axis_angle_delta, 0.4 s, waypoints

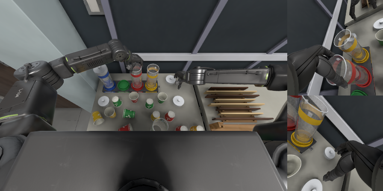R 478 -221 125, -1 0 -100, 100 9 -1, 74, tips 13 -4 105, 17 83 105, 3 83 105, -11 84 102, -23 83 88. L 550 42 179, 5 5 -100, -63 78 1, 74, tips 12 8 104, 17 -80 107, 3 -77 106, -11 -75 102, -23 -76 91. Base. Head 0 63. Camera 118 -1 646, 45 0 -89, 0 -100 0

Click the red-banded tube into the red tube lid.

right position: 0.0 0.0 0.0; gripper: 7.5; thumb: 0.0 0.0 0.0; middle: 0.0 0.0 0.0; ring: 0.0 0.0 0.0; little: 0.0 0.0 0.0
left position: -0.1 0.0 -1.1; rotation: -0.33 -0.86 -0.38 0.1; gripper: 5.9; thumb: 0.0 -2.8 0.3; index: 0.0 0.9 0.1; middle: 0.1 1.1 -0.1; ring: 0.1 0.3 0.1; little: 0.0 -0.1 -0.1
base: 0.0 0.0 0.0
head: 0.0 -0.1
